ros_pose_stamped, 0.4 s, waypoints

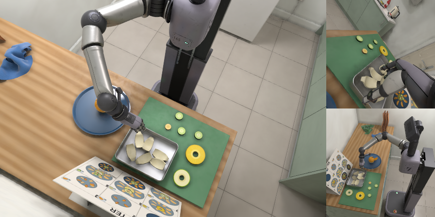R 515 -16 117, 1 0 -100, -11 99 0, 54, tips 13 -8 104, 13 82 106, 5 36 62, -8 34 55. Base. Camera 800 160 1016, -42 -11 -90, -44 89 10
pose: {position: {x: 0.5150, y: -0.0158, z: 0.1169}, orientation: {x: -0.054, y: 0.999, z: 0.002, w: 0.003}}
gripper: {position: 0.0545}
thumb: {thumb_x: 0.0129, thumb_y: -0.0077, thumb_z: 0.1041}
index: {index_x: 0.0130, index_y: 0.0823, index_z: 0.1059}
middle: {middle_x: 0.0054, middle_y: 0.0364, middle_z: 0.0623}
ring: {ring_x: -0.0080, ring_y: 0.0336, ring_z: 0.0552}
base: {forward: 0.0000, left: 0.0000, turn_left: 0.000}

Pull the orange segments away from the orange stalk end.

pose: {position: {x: 0.4741, y: -0.1927, z: 0.1161}, orientation: {x: -0.149, y: 0.989, z: -0.002, w: 0.001}}
gripper: {position: 0.0551}
thumb: {thumb_x: 0.0129, thumb_y: -0.0079, thumb_z: 0.1045}
index: {index_x: 0.0128, index_y: 0.0859, index_z: 0.1049}
middle: {middle_x: 0.0054, middle_y: 0.0365, middle_z: 0.0622}
ring: {ring_x: -0.0081, ring_y: 0.0336, ring_z: 0.0551}
base: {forward: 0.0001, left: 0.0000, turn_left: 0.000}
